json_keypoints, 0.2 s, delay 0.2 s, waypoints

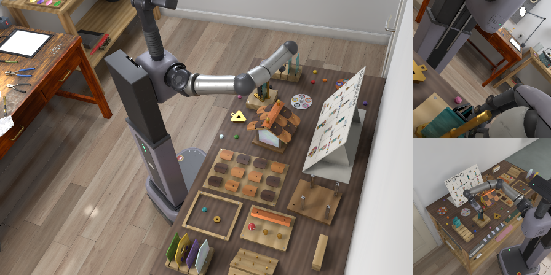R 416 -291 148, -12 -2 -99, -46 89 4, 3, tips 13 32 105, 20 47 105, 6 48 105, -9 35 48. Base. Camera -558 -1381 1527, 31 56 -77, 78 -61 -13
{"arm": {"points": [431.0, -288.9, 267.4, 421.7, -301.3, 147.8, 411.0, -280.8, 148.8], "thumb": [12.9, 31.8, 104.7], "index": [19.8, 47.5, 105.5], "middle": [6.2, 47.8, 105.1], "ring": [-8.5, 34.5, 48.1]}, "base": [0.0, 0.0, 0.000]}

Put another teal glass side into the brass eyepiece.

{"arm": {"points": [431.2, -287.3, 268.5, 424.4, -305.8, 148.9, 408.3, -275.7, 150.0], "thumb": [12.9, 25.8, 104.7], "index": [19.8, 52.5, 105.5], "middle": [5.2, 52.9, 105.0], "ring": [-8.5, 33.5, 53.1]}, "base": [0.3, 0.2, 0.000]}
